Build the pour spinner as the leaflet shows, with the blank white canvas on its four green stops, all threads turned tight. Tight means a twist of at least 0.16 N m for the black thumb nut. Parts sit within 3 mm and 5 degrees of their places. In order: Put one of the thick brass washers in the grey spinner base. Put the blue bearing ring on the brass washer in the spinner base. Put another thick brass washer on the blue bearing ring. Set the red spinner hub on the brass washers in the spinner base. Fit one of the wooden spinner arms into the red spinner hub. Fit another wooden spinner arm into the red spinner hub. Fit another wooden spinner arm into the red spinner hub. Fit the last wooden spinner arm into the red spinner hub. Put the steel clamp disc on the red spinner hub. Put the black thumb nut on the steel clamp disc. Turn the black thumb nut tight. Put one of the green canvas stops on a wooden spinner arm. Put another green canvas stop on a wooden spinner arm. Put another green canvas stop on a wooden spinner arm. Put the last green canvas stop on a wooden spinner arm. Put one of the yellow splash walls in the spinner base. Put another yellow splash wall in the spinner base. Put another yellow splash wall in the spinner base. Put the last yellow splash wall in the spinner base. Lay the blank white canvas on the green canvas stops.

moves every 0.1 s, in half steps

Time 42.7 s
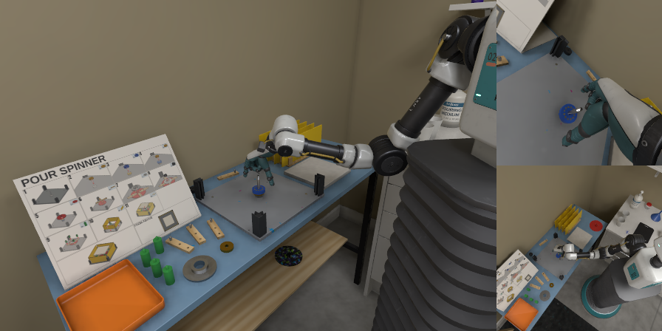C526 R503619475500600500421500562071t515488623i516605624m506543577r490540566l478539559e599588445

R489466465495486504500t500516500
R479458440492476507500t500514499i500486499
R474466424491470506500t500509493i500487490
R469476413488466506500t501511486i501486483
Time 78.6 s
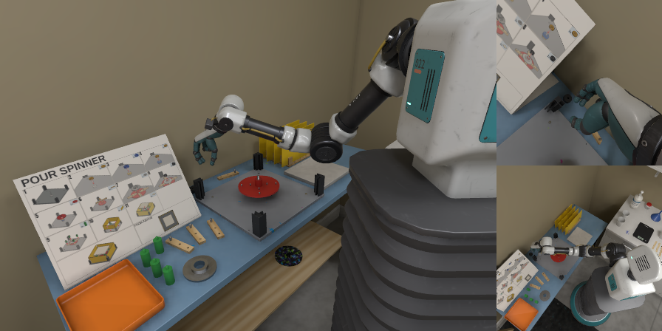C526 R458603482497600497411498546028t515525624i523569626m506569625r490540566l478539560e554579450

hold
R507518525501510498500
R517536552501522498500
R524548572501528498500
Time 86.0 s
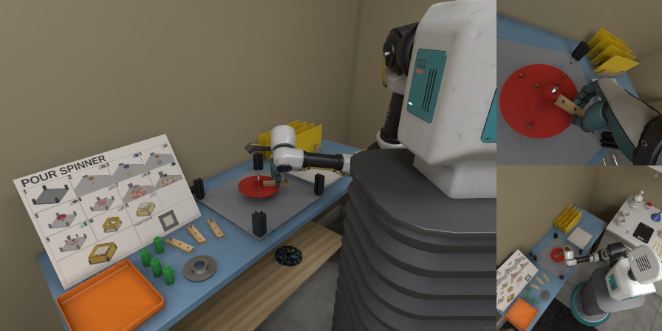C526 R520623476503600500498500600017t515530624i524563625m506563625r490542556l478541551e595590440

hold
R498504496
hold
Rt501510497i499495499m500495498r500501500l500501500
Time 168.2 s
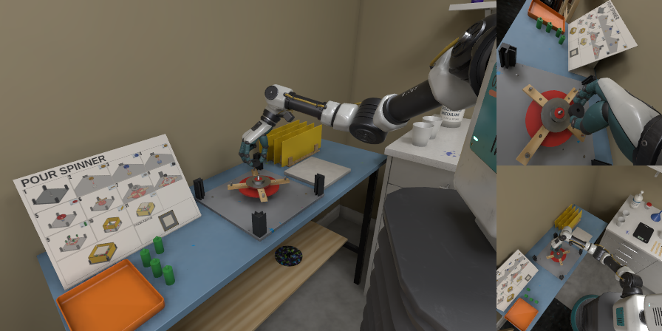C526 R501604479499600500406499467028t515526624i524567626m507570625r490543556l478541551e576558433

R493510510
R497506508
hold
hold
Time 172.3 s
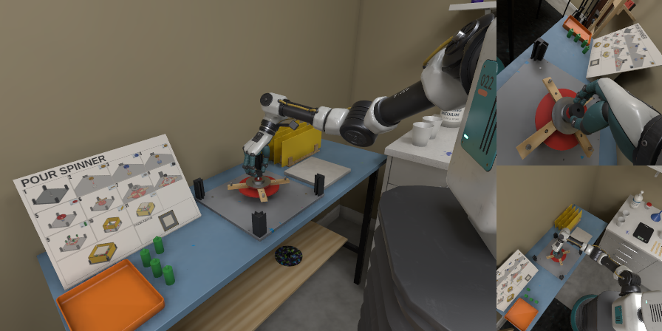C526 R503613476499600500420499440028t515526624i524567626m507570625r490543556l478541551e571559431

hold
R501508496
hold
R501508496
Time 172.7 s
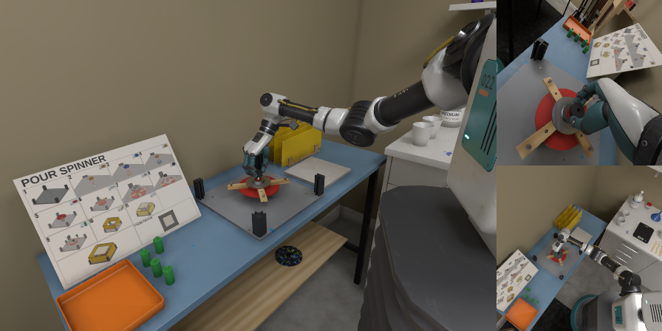C526 R503613476499600500420499440028t515526624i523567626m507569625r490543556l478541551e570559431

hold
hold
R501494496
R501482496
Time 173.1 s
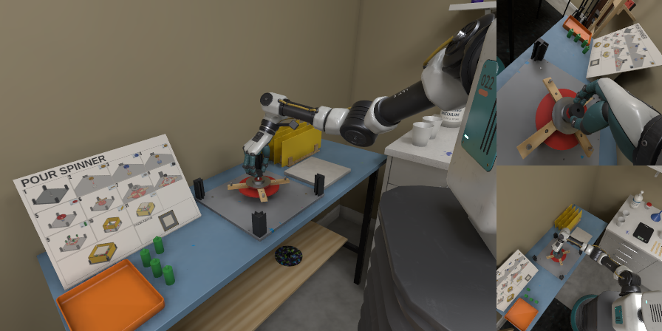C526 R503612476500600500420499440028t515525624i523567626m507569625r490543556l478541551e571559431

R498482496
R499490494
hold
hold
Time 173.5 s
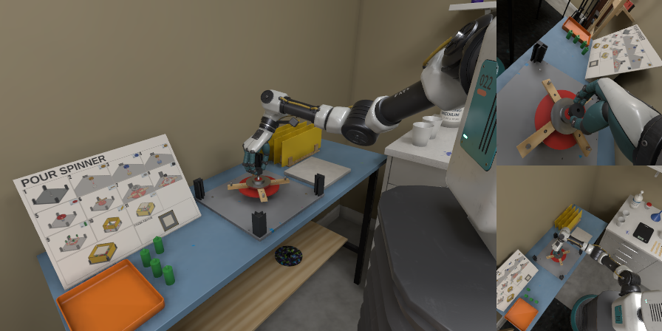C526 R503610476500600500420499440028t515525624i523567626m507569625r490543556l478541551e572558432

R500504497498500499500
R500508497496500499500t503516496m499491496
R499510494
R498510493
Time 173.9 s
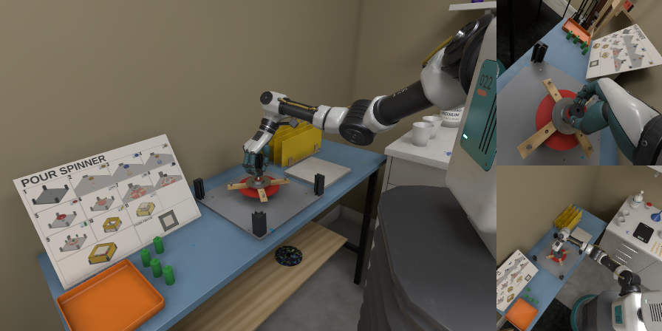C526 R503611476500600497420498440028t516525624i523567626m506569624r490543556l478541551e570558432

R498508493
R499504494
Rt500516496
R502502494
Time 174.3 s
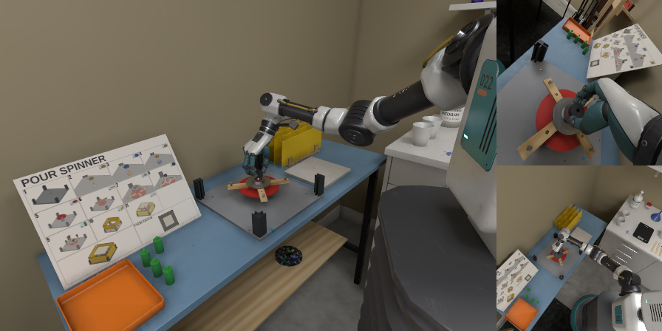C526 R503613475500600497420498440028t516525624i523567626m506569624r490543556l478541551e570558431

R504502495
R502500497
R500500497
R498500499
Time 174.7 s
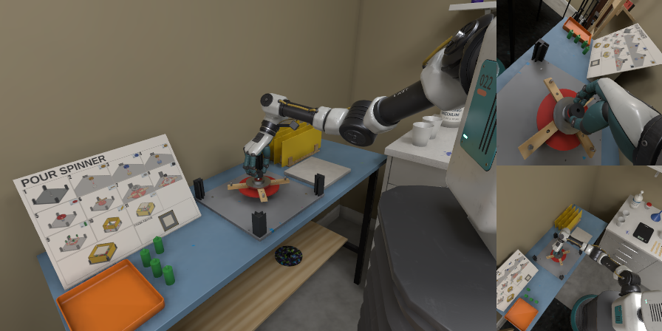C526 R503613475500600497420498440028t515525624i523567626m506569624r490543556l478541551e571558431

R497500498
R496500495
R499502494501500498500
hold
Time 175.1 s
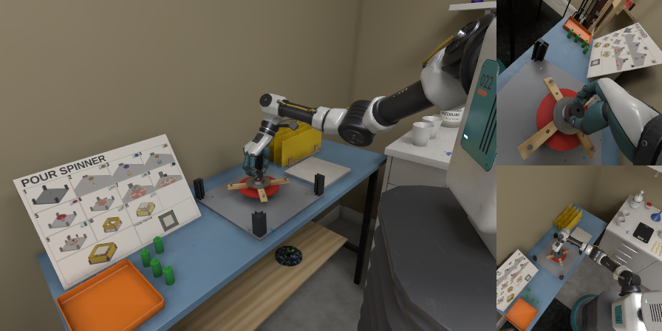C526 R503613476500600498420499440028t515525624i523567626m506569624r490543556l478541551e570558431

R499502494
hold
Rt500516496i500492497m500492498
hold
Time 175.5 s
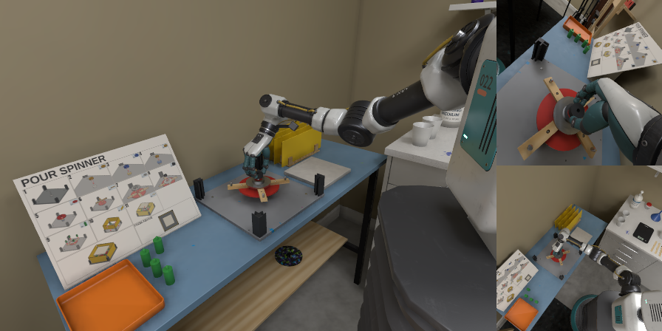C526 R503614475500600498420499440028t515525624i524567625m506569624r490543556l478541551e569558431

hold
R501502496
R502506494
R500506493
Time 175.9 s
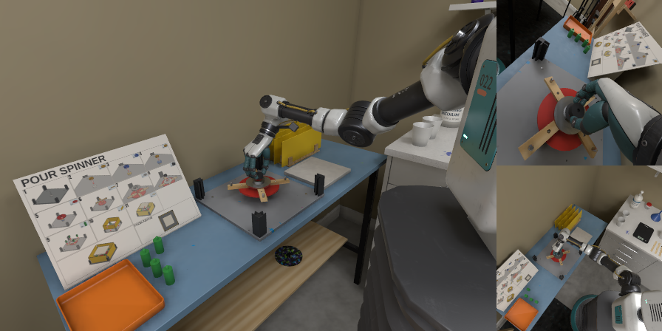C526 R503615475500600498420499440028t514525624i525566625m507569625r490543556l478541551e570559431

R499502494
hold
hold
R498500499503526500500t503518495i498491498m499490496
R497500500504554498500t503519495
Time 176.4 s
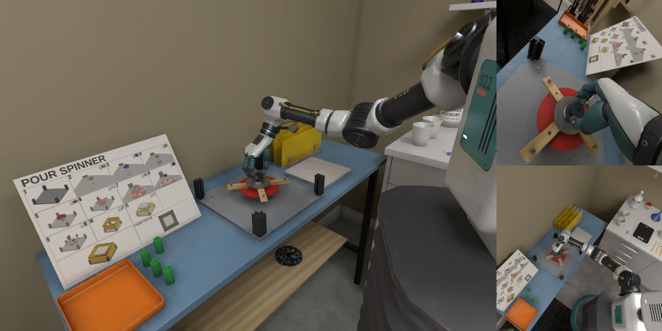C526 R503615475500600499413500450027t515525624i525567625m506569625r490543556l478541551e573560431

R500500500506566499500
R500502500503570500500
R499502502503576500500
R499502502501580498500
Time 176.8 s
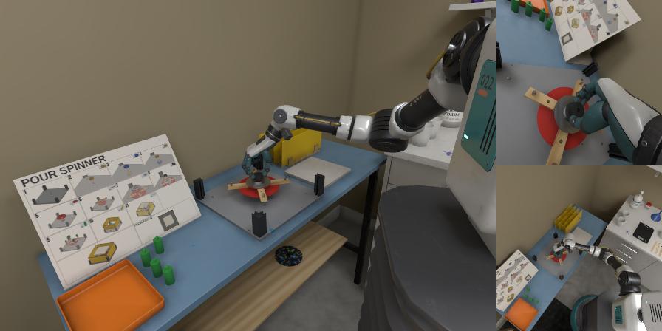C526 R503615475500600500400500500027t516526624i524568625m506570625r490543556l478541551e589564430

R498502499500580500500
R498502499500582500500
R500502500501582498500
R500502500501590498500
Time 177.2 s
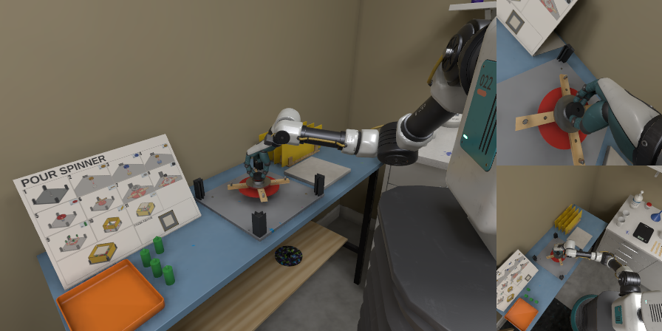C526 R503615475500600499413500549027t516526624i524568625m506570625r490543556l478541551e593571424

R500502500501602498500t500517496i498488497
R502502501502610497500
R502502501501614496500
R503502500501614496500
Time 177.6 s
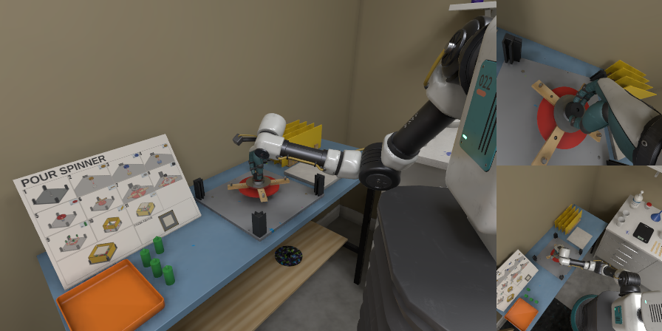C526 R502615476499600499481501598028t517526625i525568625m506570624r490543556l478541551e578581411

R503502500501614496500
R504502498501612496500t498518495m500490497
R505502496501612496500
R505502496501604496500
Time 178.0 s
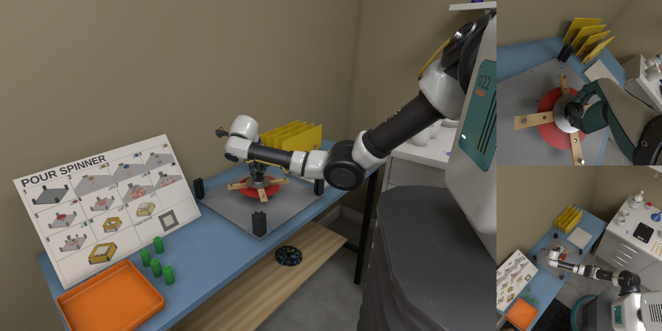C526 R502615476499600499556501583027t517525625i524567625m507569625r490543556l478541551e554576405

R505500496500592497500
R505500494500576497500t499513497i499493498m500494498
R505502494500544497500t500503500i500499500m500499500
R503502492500514497500t500499500i500502500m500502500
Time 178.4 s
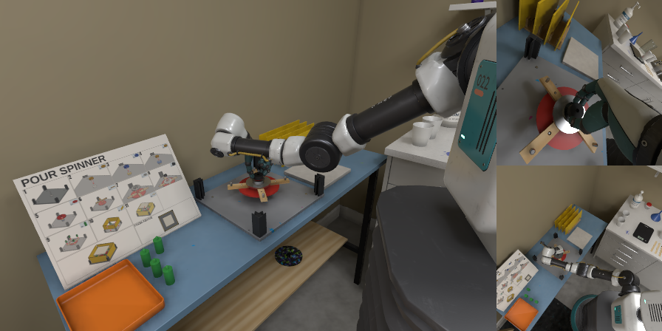C526 R503615476499600500586501551029t517523625i525567625m507569625r490543556l478541551e540564407

Rt500497500i500505500m500504500
R502502494500488497500t500495499i500508500m500507500r500499501l500500501
R500502497501460498500t498496499i499507500m500504500r500498504l500499504
R498502499500432500500t498497499i499504500l500499503
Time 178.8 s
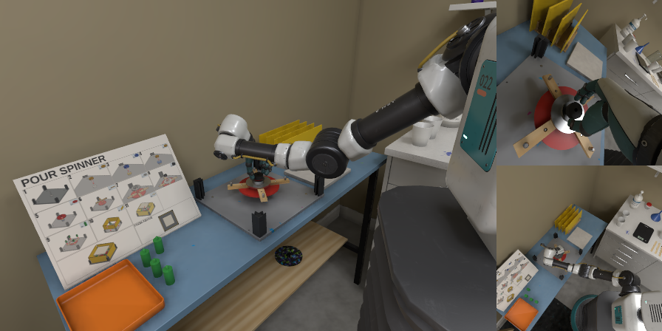C526 R503615476500600500574500567041t516519624i524575625m507575625r490541558l478541553e543567406

R497502498500414500500t498500500i499500500r500499507l501498505
R497500498500402500500m500500501l501500503
R497500498500392500500l500500503
R497500498500386500500r500500502l500500502
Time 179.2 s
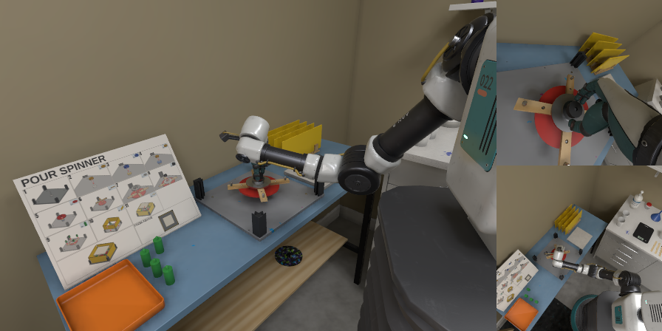C526 R504615476500600499511501599040t515519624i524574625m507575626r490541564l478540557e563580405

R497500498500386500500r500500502
R496502499500388500500l501500501
R494502498500390500500l501500501
R495500496500392500500r500499501
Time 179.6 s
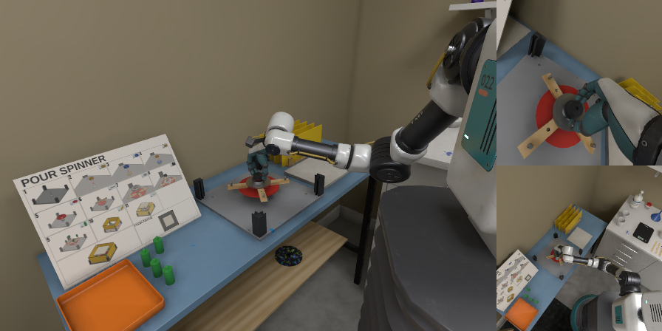C526 R504615476501600500443500582040t515519624i524574625m507575626r490541565l478540558e585578415

R497500498499400502500
R496500499499412502500l500499501
R496500499497420500500
R497500500497422500500
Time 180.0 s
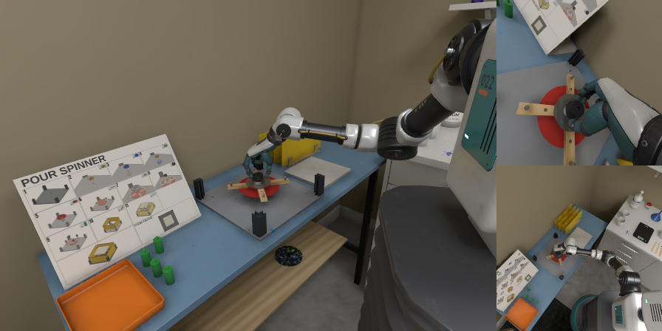C526 R503615475501600501402501522040t515519624i524574625m507575626r490540566l478539560e593568427

R497500500497424500500
R497500500500422500500
R497500498500424500500
R498500496498424499500
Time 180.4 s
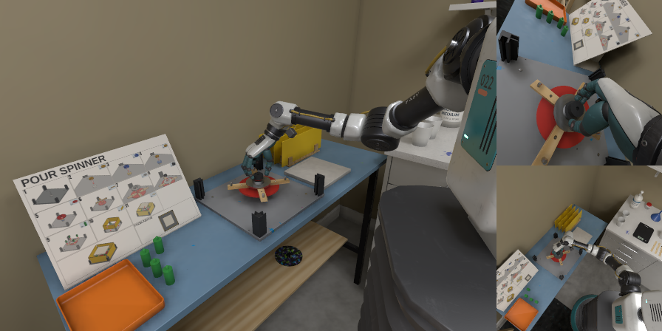C526 R503615476500600501406501467040t515519624i524574625m507575626r490540566l478539560e584563431

R499500494498424499500
R499498492500436500500t500510500i500495500m500494500
R498498489500466500500
R500498493500488500500t500505500i500495500m500494500
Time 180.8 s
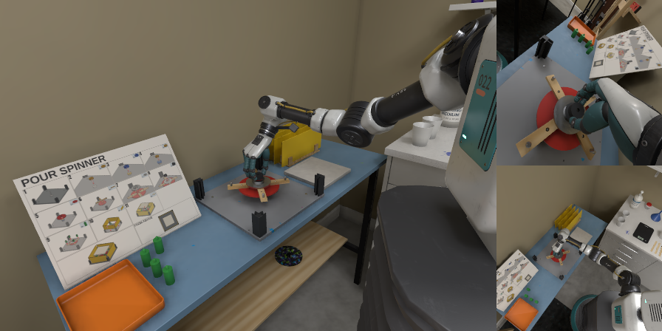C526 R503615476500600500424500435031t515524625i524570626m507570626r490540566l478539560e569559431

R501498496501496498500t500499500i500494500m500499500
R500500497501510498500t500505499i500498500m499497499
R498502499501540498500t501513497i499495499m499493498r500501498l501501498
R500502500501562498500t502521495i499494498m499491497r500500497
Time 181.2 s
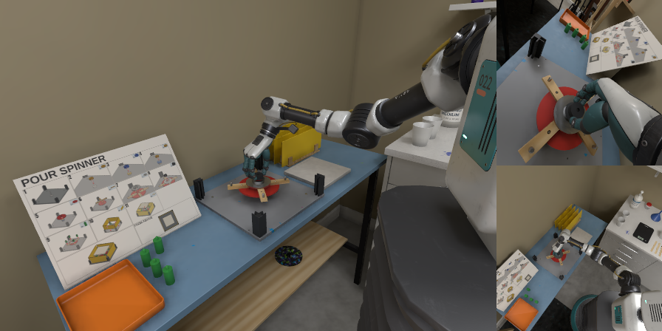C526 R503615476500600501414501449029t515525625i524569626m506570626r490540565l479539559e573560431

R501500498500572500500t502518495m500492497l501501497
R498500499500578500500t502518495i499492497m500490496r500500497
R498500499500580500500t502519495i499490497m500488496r500500497l501500498
R497500498500580500500i498489497r500500497l500500498
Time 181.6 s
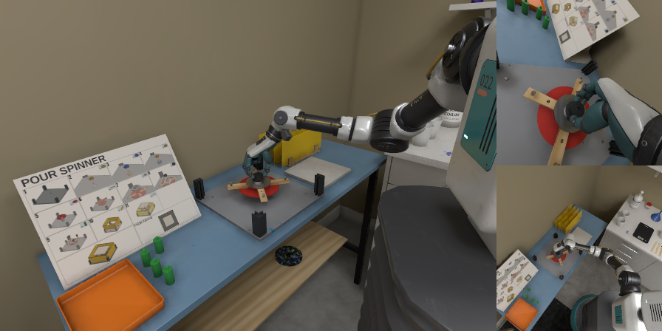C526 R503615476500600500400500503028t515527624i524570625m506571626r490540562l479540556e590564430

R497500498501578498500r500500497l500500498
R497500498501580498500l500500498
R498500499503584500500t502519494r500501497l500501498
R498500499503588500500
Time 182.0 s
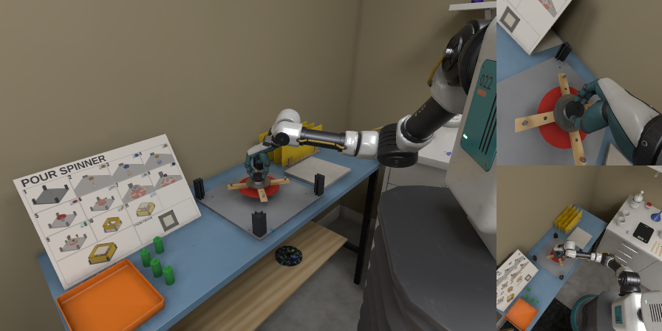C526 R503615476500600500415500552028t516527624i524570625m507570626r490540559l479540554e593572423

R498500499501594498500r500501498l500501498
R498500499500598500500
R500500500501600498500t500519494i498488497r500501498l500501498
R500500500500602497500
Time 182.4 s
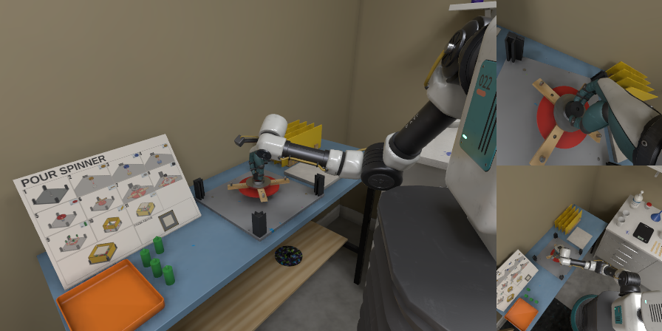C526 R503615475499600499477501597028t517526624i524570625m507570626r490541557l478542551e579581411

R500500500500604497500
R503500500500602497500t499519494r500502499
R503500500500602497500
R503500500501600496500
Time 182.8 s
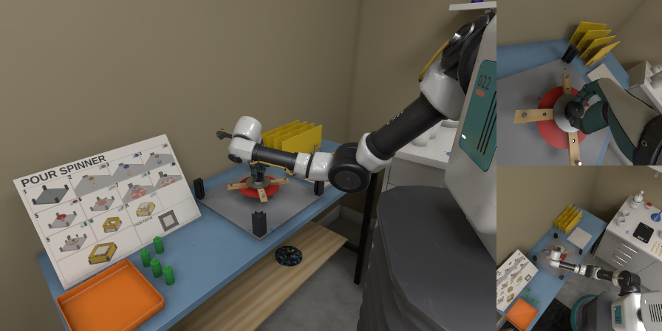C526 R503615476499600499549501587028t516525624i524568625m507569625r490543556l478542551e557577405

R502498497500592497500
R502498497500584497500t499521494i499491498m500491497
R504498495500562497500
R504498495498530499500
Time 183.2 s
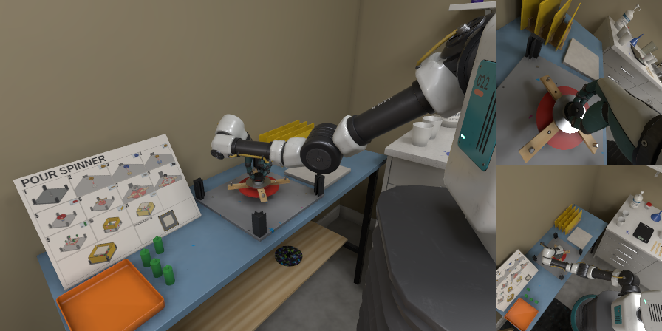C526 R503615476500600500586500552028t515525624i524568625m507569626r490543556l478542551e540565406

hold
hold
Rt499515496i499494498m499493497
R504500495498498499500t500505499i500498499m500498499
R504500495498496499500t500499500i500501500m500501500
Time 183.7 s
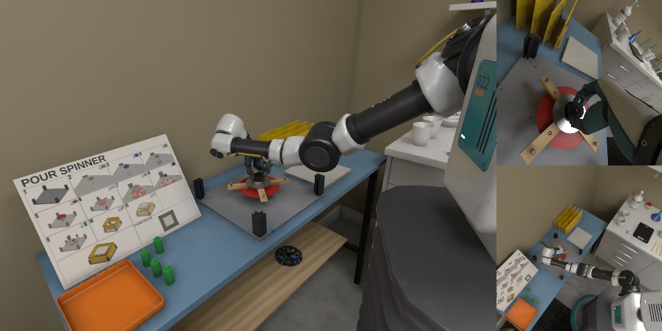C526 R503615476499600500586501551029t515524624i525568625m507569625r490543556l478542551e540564406

R504500495498490499500t500497500i500504500m500504500
R501500496498464499500t499496500i500506500m500506500
R498502499498436499500t499496499i499506500r500499502l500499501
R497502500498418499500t499498500i499503500r500498506l501498505
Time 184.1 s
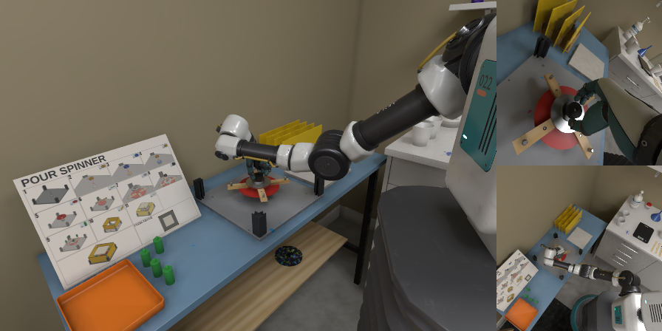C526 R504615476500600500576501565037t516520625i525572625m507573625r490543556l478542551e547570405

R496502499500404500500m499501500r500498505l500498504
R497502498500392500500m499500500r500498507l501498506
R498502496500388500500t500501500
R497500498500386500500r500499504l501500504
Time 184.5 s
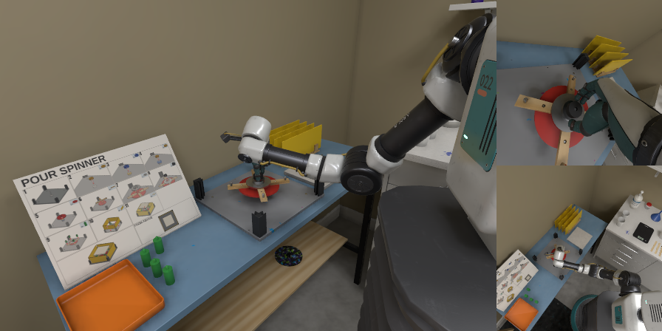C526 R504615476500600499516501599041t515518625i524574625m506575625r490540563l478539556e567581406

R495500496500386500500l500500502
R494500498499388502500
R495502496499390502500r500500501
R497500498499396502500
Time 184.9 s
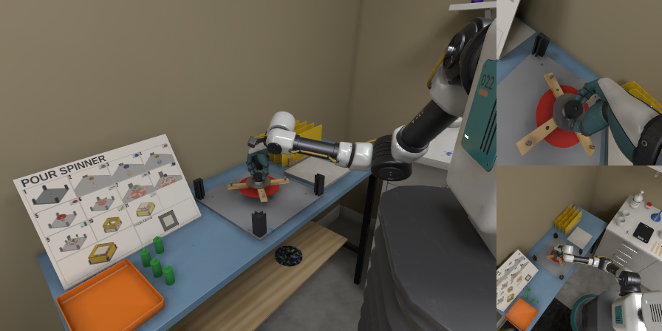C526 R504615476501600500439501579040t515519625i524574625m506575625r490540565l478539559e588576418

R497500498499408502500
R496500499499420502500
R496502499497422500500
R496500499497422500500
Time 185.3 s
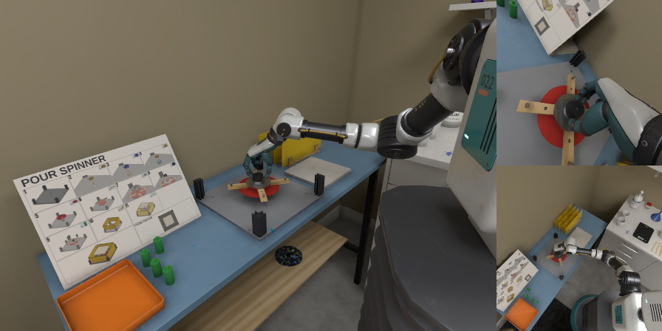C526 R504615476501600501402501518040t515519625i524574625m506575625r490540566l478539559e593567428

R496498499498422499500
R497500498500424500500
R496500495500424500500
R499500494500422500500
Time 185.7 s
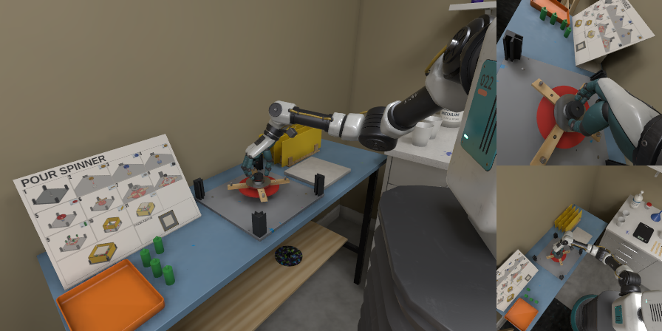C526 R503615476500600501407501463040t515519625i524574625m506575625r490540566l478539559e581562431

R499498492498432499500t500505500i500492500m500491500
R499498492498458499500i500490500m500490500
R500498493500484500500t500505500i500496500m500495500
R504500495501496498500t500501500m500498499
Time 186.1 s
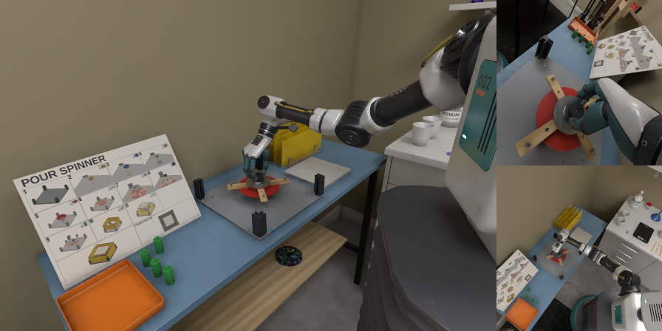C526 R503615475500600500424500435031t515522625i524568625m506568626r490540566l478539559e568558431

R502500497501506498500t500509498i499498499m500496498r500501499
R501500498501532498500t501515496i499492498m500491496r500500497l501500497
R500500500501558498500t502520495i499490498m500488496
R500500500500570500500t502518495r500500497
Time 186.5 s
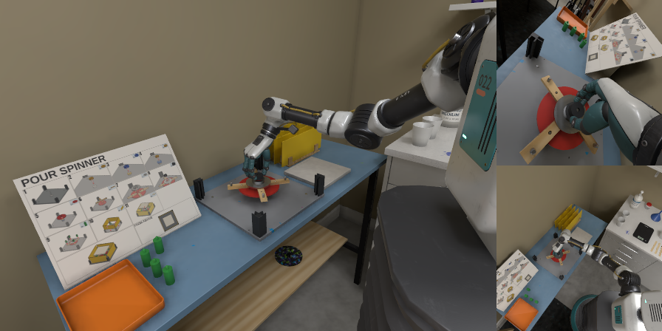C526 R503615476501600500412501452029t515525624i524568625m506569625r491540564l479539557e576561431

R498500499500578500500r500500497l501501497
R500500497500582500500
R500500497503582500500i498490497r500500497
R498500499503580500500i498489497r500500497l500500498
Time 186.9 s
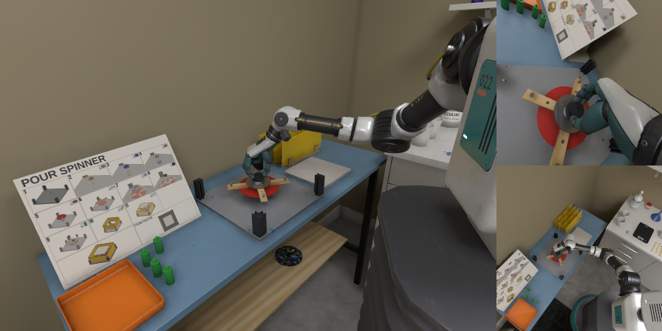C526 R503615476500600500400500507028t515526624i524569625m506570626r491540561l479540554e592565429

R498500499500580500500
R498500499500584500500r499501497l500500498
R500500497501588498500
R500500497501594498500
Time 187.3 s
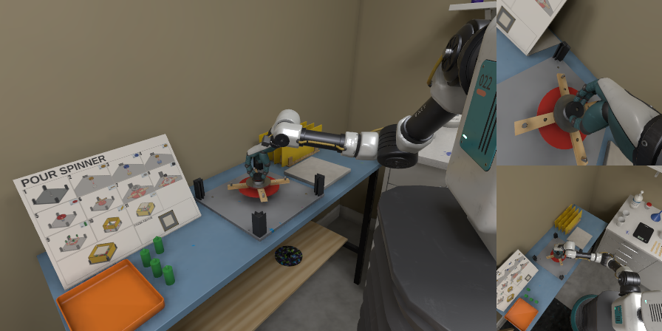C526 R503615476500600499421500562028t516526624i524569625m506569626r490541557l479540552e591574421

R498500499501600498500t500516496r500501499l500501499
R500500500501604498500
R501500498500604497500
R501500498500604497500r500502499l500501499
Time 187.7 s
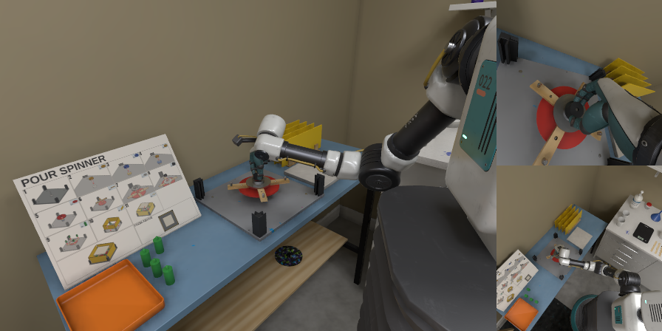C526 R503615476499600499482501598028t517525624i524569625m507569626r490541557l479541551e575581409

R501500498501604496500
R501500498501604496500
R502500497500602497500
R502500497501594498500
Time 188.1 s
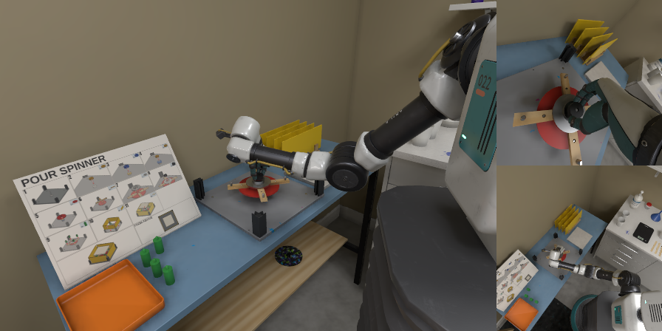C526 R503615476499600499553501585028t517524624i524568625m506567625r490543556l478542550e553575405

R501500496501590498500t498518495i498491498
R501498496500570497500t498510498i499495499m500495498
R501500496500536497500t500501500i500499500m500499500
Rt500498500i500502500m500502500
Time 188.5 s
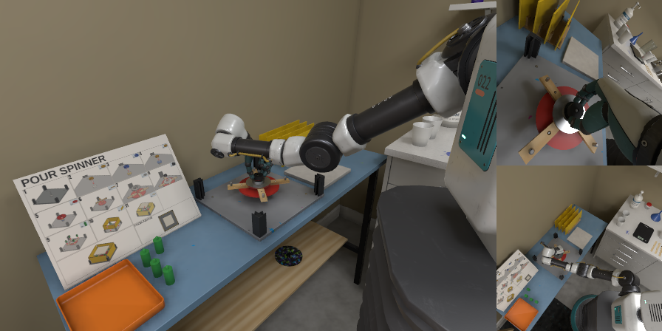C526 R503615476499600500586501552029t517523625i524567625m507568625r490543556l478542550e540564406

R502500494500498500500t501497500i500505500m500504500
R501500496500482500500t500496500i500506500m500507500r500499502l500499501
R498500499501454498500t499497500i500505500r500498504l500499503
R496500499501430498500t498498500m500503500r500499503l501498506
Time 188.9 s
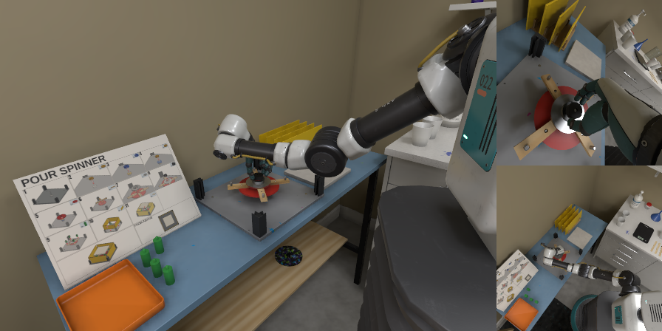C526 R504615476499600499581501559038t517519625i524573625m507573625r490542557l478541551e544568405

R497502498500412500500t498500500r500499506
R497500498500400500500r500499505l500499503
R498500499500390500500r500500504l500500502
R497500498500386500500r500500502l500500502
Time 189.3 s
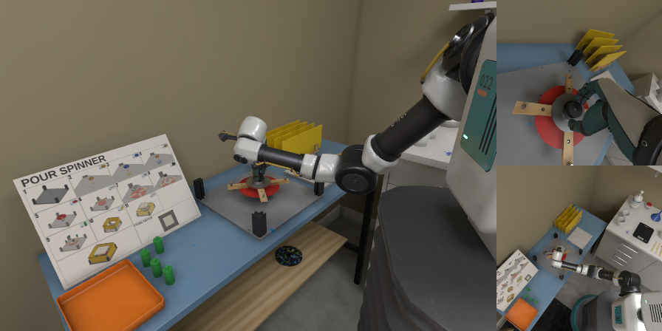C526 R504615476500600499518501598041t515519625i524575625m507574625r490541563l478539557e564580405

R497502498500386500500r500500502
R494502498500388500500l500500502
R494500498500390500500
R495500496499394502500r500500501
